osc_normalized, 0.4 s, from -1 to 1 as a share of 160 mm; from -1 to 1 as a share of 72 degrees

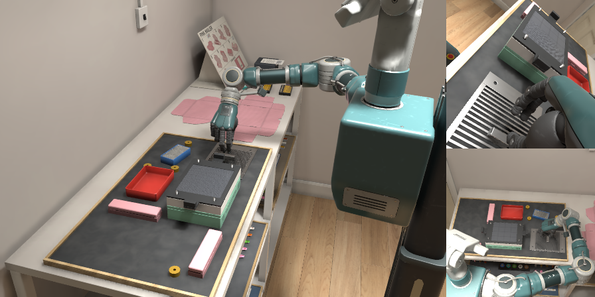R 506 -300 73, -1 -1 -100, -11 99 -1, 22, tips 15 28 124, 24 65 126, 7 66 125, -10 40 66, -21 39 59. Base. Camera 20 855 743, 35 -81 -48, -91 -41 2

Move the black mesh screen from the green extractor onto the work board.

[-0.055, 0.399, 0.340, 0.000, -0.002, 0.016, 0.54, 0.000, 0.000, 0.000, 0.000, 0.000, 0.000, 0.000, 0.000, 0.000, 0.000, 0.000, 0.000, 0.000, 0.000, 0.000, 0.000, 0.000, 0.000]
